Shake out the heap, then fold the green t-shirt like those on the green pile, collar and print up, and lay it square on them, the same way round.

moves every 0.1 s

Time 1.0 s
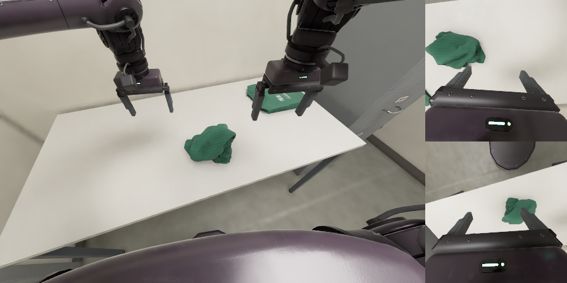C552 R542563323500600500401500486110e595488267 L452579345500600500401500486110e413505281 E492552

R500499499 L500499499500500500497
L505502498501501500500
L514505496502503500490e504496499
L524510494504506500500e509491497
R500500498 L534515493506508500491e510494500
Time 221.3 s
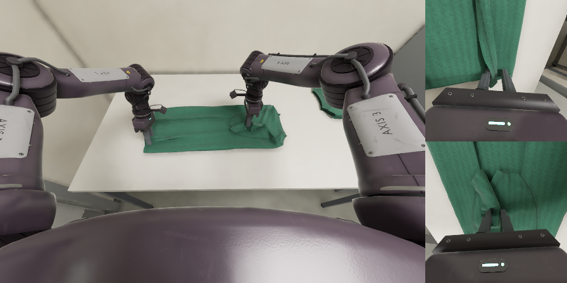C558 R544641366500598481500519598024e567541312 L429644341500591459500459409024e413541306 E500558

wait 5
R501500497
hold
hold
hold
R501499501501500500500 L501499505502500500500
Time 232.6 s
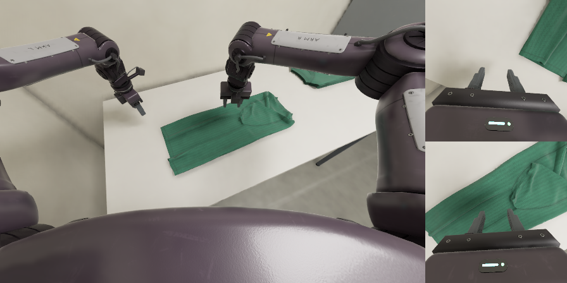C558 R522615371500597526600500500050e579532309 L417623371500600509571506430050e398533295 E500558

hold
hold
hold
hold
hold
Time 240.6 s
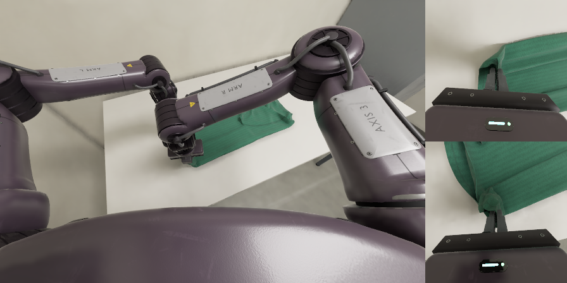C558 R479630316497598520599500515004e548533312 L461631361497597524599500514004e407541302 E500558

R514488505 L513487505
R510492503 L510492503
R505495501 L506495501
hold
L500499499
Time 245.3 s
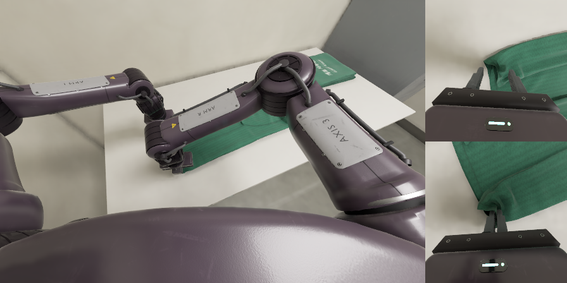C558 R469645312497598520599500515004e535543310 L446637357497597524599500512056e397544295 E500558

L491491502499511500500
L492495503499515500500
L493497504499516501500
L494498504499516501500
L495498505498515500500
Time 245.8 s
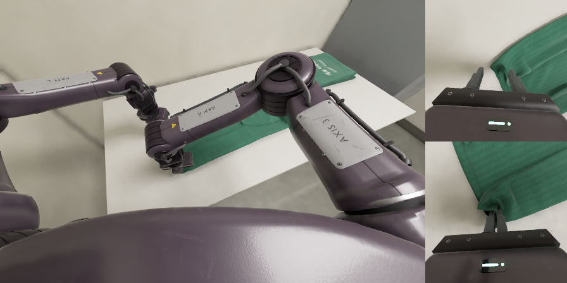C558 R469645312497598520599500515004e535543310 L442636359503598522599500484056e394543292 E500558

L496498505499512500500e503495502
Re497498499 L498499504500509500500
L500499501500505500500
hold
hold
hold
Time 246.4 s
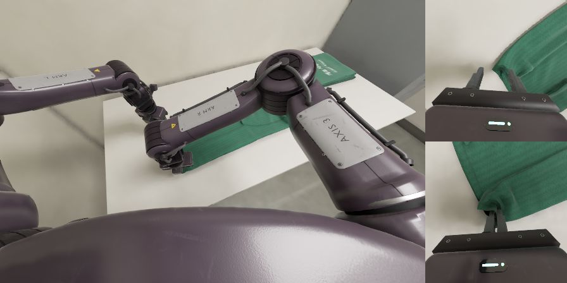C558 R469645312497598520599500515004e535542310 L441635361506598520596500473056e394541292 E500558

L501502499500500499500
L501506499499500498500
L502511498499500497500
L503514498499500496500
L503515498499500496500
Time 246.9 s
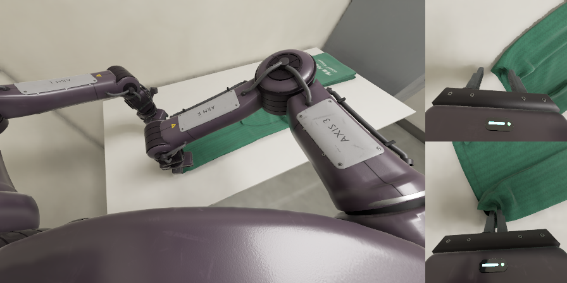C558 R469645312497598520599500515004e535542310 L441640361510598519596495473056e394543292 E500558

L503514499499500496500
L503512498499500497500
L502508499500500498500
L502503499500500499500
L501500499
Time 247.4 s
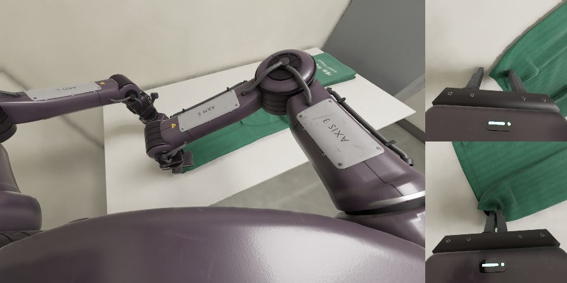C558 R469645311497598520599500515004e535542310 L442646360515597517596490473056e394547292 E500558

hold
hold
L502499498500500500493
L504499498500500500486
L505500498
L505500498500500500479
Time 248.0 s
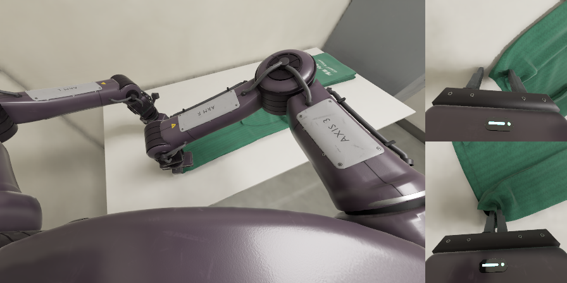C558 R469645312497598520599500515004e535542310 L443646360515597517596490473050e394547293 E500558

L505499498
L505499498500500500492
L505500498
L504500498500500500493
L504500498
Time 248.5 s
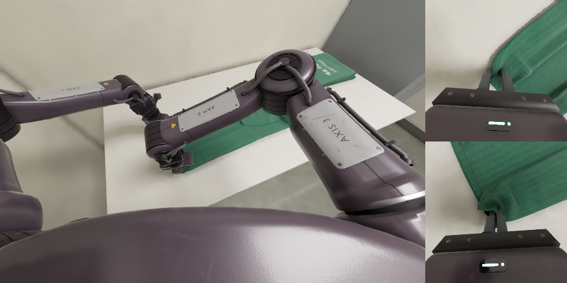C558 R469645312497598520599500515004e535542310 L446646360516597517596489473021e395547293 E500558

L504500498500500500493
L505500498
L504501498500500501494
L504501497
L504501497
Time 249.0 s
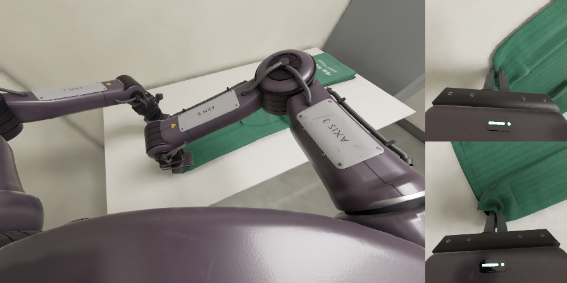C558 R469645312497598520599500515004e535542310 L448646359515597517596490473008e395547294 E500558

L503501498
hold
hold
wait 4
R503495500 L503495500501497502500
R506489501 L506488502501494504500
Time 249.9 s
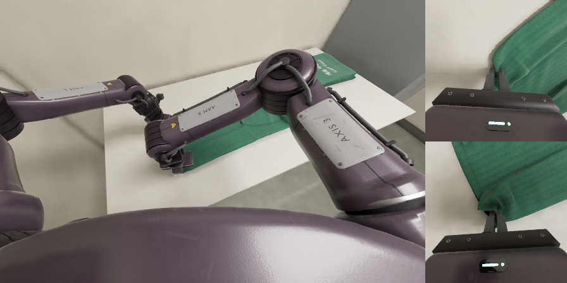C558 R469644312497598520599500515004e535542310 L449646359514597518596491475007e396547294 E500558

R510483502 L510479504501492506500
R514479503 L513473506502490507495
R517477504 L516472508502493505500
R518477505 L518475508
R520477506 L519476509500500501500
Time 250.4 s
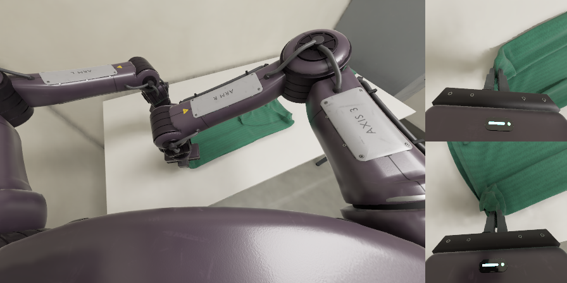C558 R476633314496598520599501515004e544535311 L456633363503598521599500487005e403541300 E500558

R521477507 L519477509
R522477507 L520477510
R522478507e522479496 L521477509
R522478508e520473493 L522477509
R522478508e522479493 L522478508
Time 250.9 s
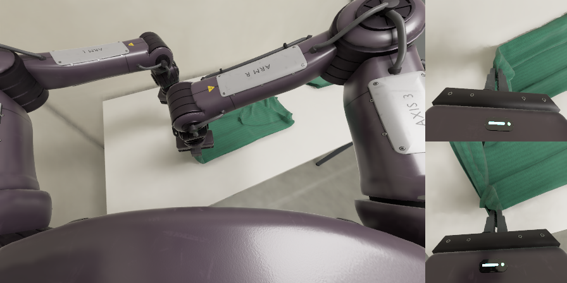C558 R488621319497598520599500515004e557523310 L467620369503598521599500486005e412536305 E500558

R522478508 L521478508e526482508
R523478508 L522478509e528479507
R523478508e522480489 L523477509e529480506
R522480509e519479487 L522480508e529484505
R518484507 L517483506
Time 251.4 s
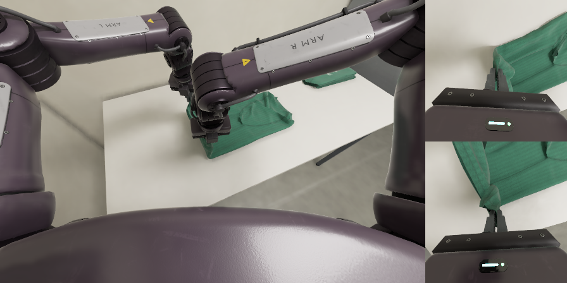C558 R500609324497598520599500515004e570513304 L478609374503598521599500486005e426526308 E500558

R512489504 L512488504
R506494502 L506494502
hold
hold
hold
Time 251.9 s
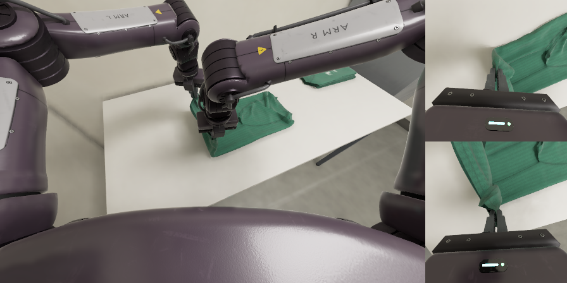C558 R503606325497598520599500515004e574512303 L482606376503598521599500486005e429525308 E500558

hold
hold
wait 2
B500499500
B503494500
B507485500
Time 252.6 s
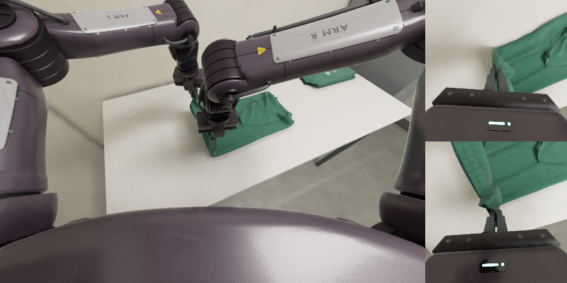C558 R503606326497598520599500515004e575512303 L482606376503598521599500486005e430525309 E500558

B512475500
B516465500
B520456500
B522449500
B525445500
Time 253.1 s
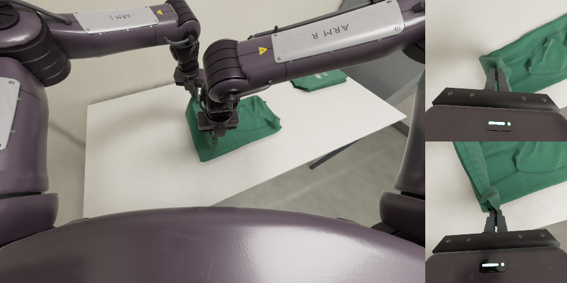C558 R504606326497598520599500515004e575512303 L482606376503598521599500486005e430525308 E500558

B526443500
B526443499
B525444499
B524447500
B521453500
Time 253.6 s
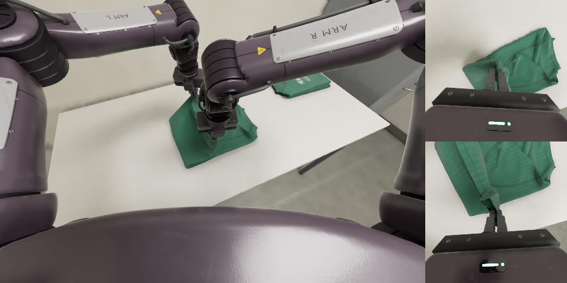C558 R503606325496598520599501515004e573512303 L482606376503598521599500486005e429525308 E500558

B518460500
B515468500
B510478500
B505489500
hold
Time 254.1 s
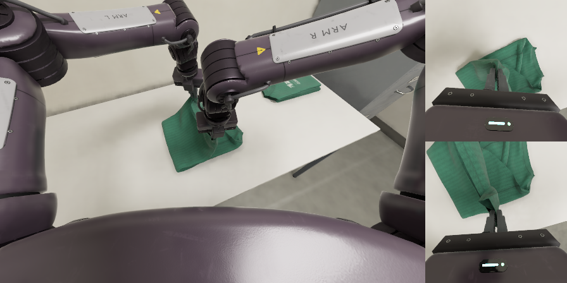C558 R502606325496598520599501515004e572512302 L481606375503598521599500486005e427525307 E500558

hold
hold
hold
hold
hold
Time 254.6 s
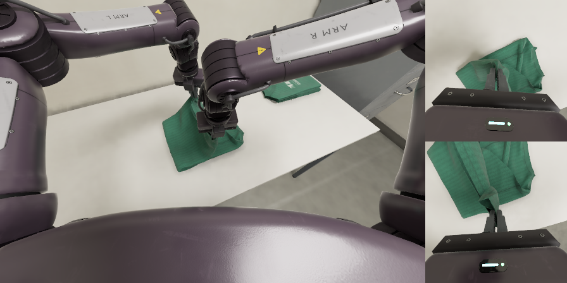C558 R503606326497598520599500515004e574512303 L482606376503598521599500486005e429525308 E500558

hold
hold
hold
hold
hold
hold
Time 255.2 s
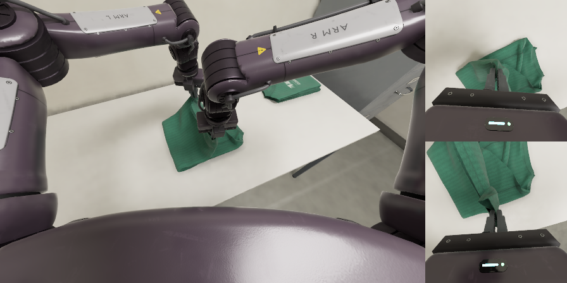C558 R503606325497598520599500515004e574512303 L482606376503598521599500486005e429525308 E500558

R504503501 L504503500
R507508503 L507507503
R511512506 L511513505
R513516508 L514516507
R514518509 L514518508
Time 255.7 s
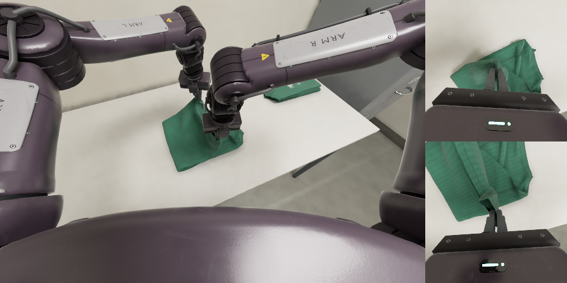C558 R507611328497598520599500515004e577515304 L486611378503598520599500486005e435528310 E500558

R513518508 L513518507
R512519507 L512518505
R511519506 L511519505
R510519506 L510520505
R510520506 L510520504
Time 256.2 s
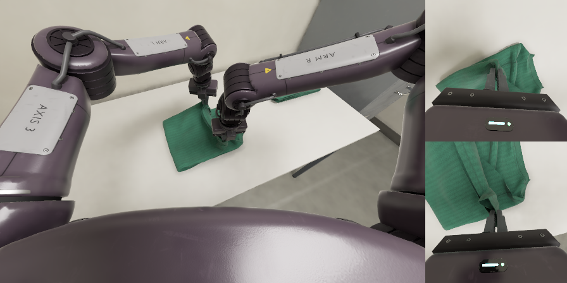C558 R514622333497598520599500515004e581521305 L493623382503598520599500486005e445536312 E500558

R509521506501500500500 L510521504
R509522505e500510503 L508522503
R508522505 L507521503
R506520504 L507520502
R505517502 L505517501
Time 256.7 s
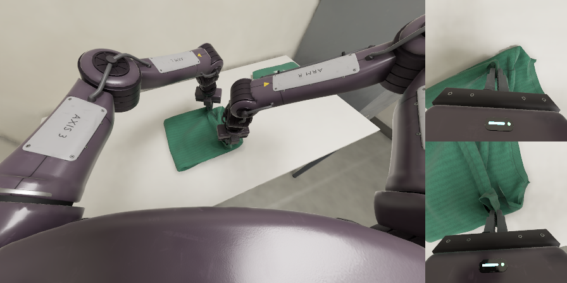C558 R519635336497598521599500515004e582527307 L498635385503598520599500486005e453544313 E500558

R503512501 L503512501
R501505500 L501505499
L499501498
hold
hold
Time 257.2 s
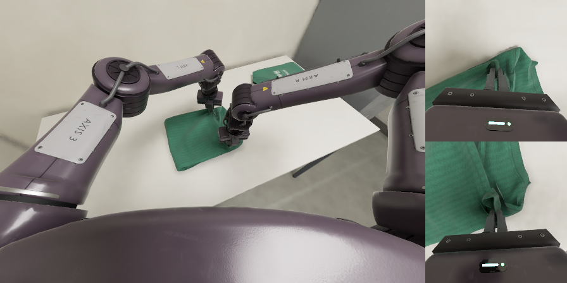C558 R520638337497598521599500515004e582529307 L499638386503598521599500486005e456547312 E500558

hold
R500500499
L498499497
L498500497
R499499499 L498500498500499500500
hold
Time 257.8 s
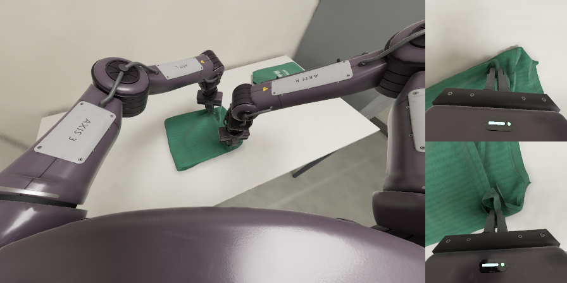C558 R520638337497598521599500515004e582529307 L498639386503598521599500487005e455547312 E500558

hold
R500503499 L499502498
R500507499 L500506497
R500508500 L500508497
R500507500 L500507498
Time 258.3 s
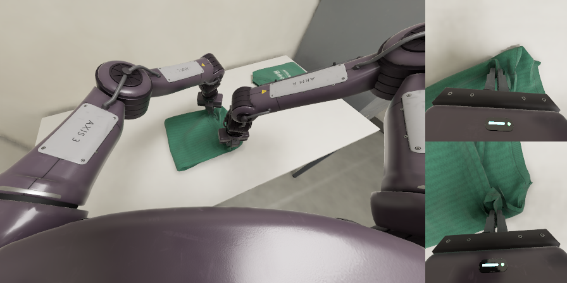C558 R520641337497598521599500515004e582531308 L499641385503598521599500487005e456549312 E500558

R500504499
hold
hold
L499500498
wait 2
R499499499
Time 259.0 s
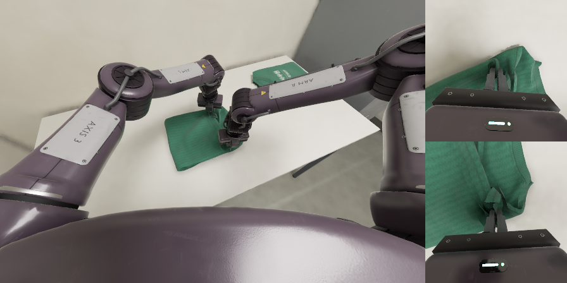C558 R520642337497598521599500515004e581532308 L499642385503598521599500487005e456549312 E500558

R498499499
hold
hold
hold
R500500499500500500518 L499499498500500500519
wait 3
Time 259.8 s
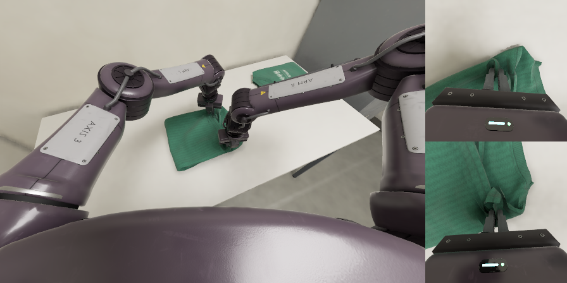C558 R520642337497598521599500515013e581532308 L499642385503598521599500487015e456549312 E500558

hold
hold
hold
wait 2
B503492500
B509479500
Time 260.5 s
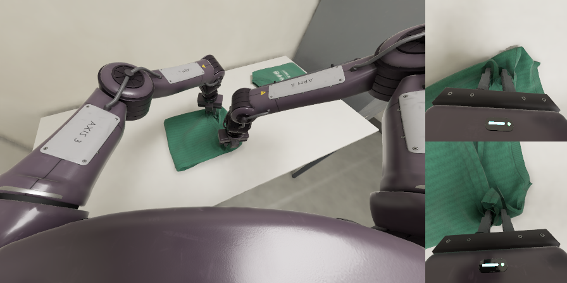C558 R520642338497598521599500515022e582532308 L500642386503598521599500487024e457549313 E500558

B514469500
B515467500
B512475500
hold
hold
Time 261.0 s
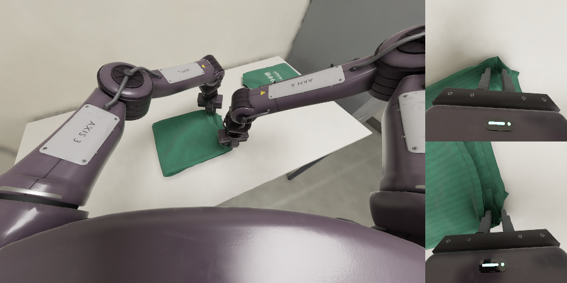C558 R518642337496598520599501515022e578532307 L497642385502598520599501487024e453549311 E500558

hold
hold
hold
hold
hold
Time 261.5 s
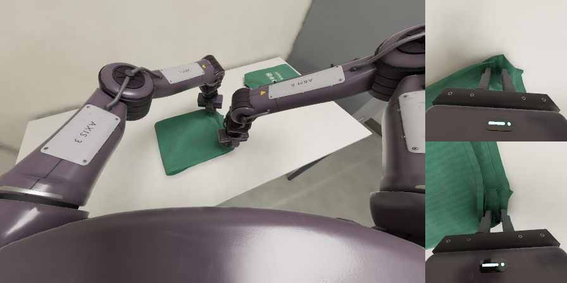C558 R519642337497598521599500515022e581532308 L499642385502598520599500487024e456549312 E500558

hold
hold
hold
hold
R500491499 L500491498
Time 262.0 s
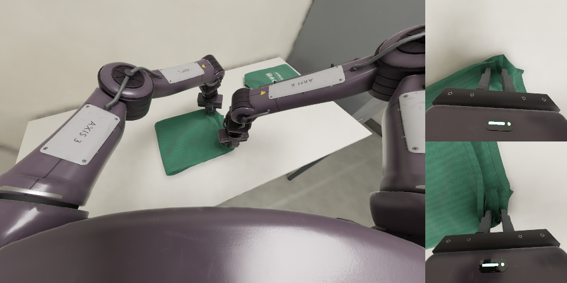C558 R520642337497598521599500515022e581532308 L499642385503598520599500487024e457549312 E500558

R500482499500500500503 L500481498500500500503
R500471499 L499470498
R501464499500500500527 L497464497500500500526
R505462498 L493462497
R510465498500500499526 L489465496500500500524
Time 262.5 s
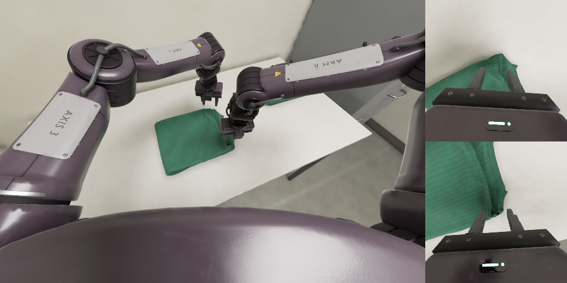C558 R521624337496598521599500515055e586523304 L497624385503598521599500487056e452540313 E500558

R512473498 L488473497
R510482498e509489491 L489482497
R506491499 L494491497
hold
hold
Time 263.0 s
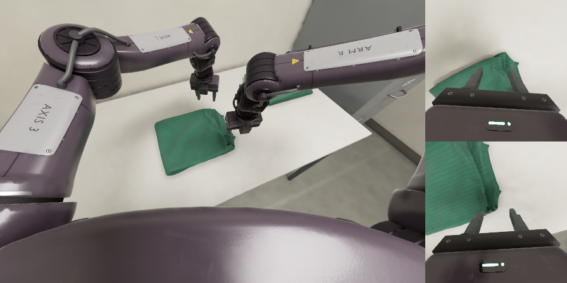C558 R525618337497598521599500515060e590518300 L494618384503598521599500487060e447534312 E500558

L499499499
hold
L499499498 B503497496
B511490486
B522481475
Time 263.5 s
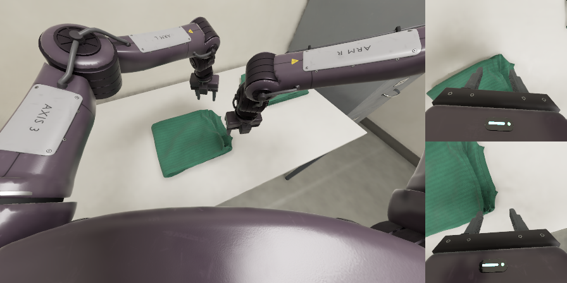C558 R526617338498598521599499515060e590519301 L494617385503598521599500487060e447534312 E500558

B529474466
R505502503 B531472463
B527476468
B518484479
hold
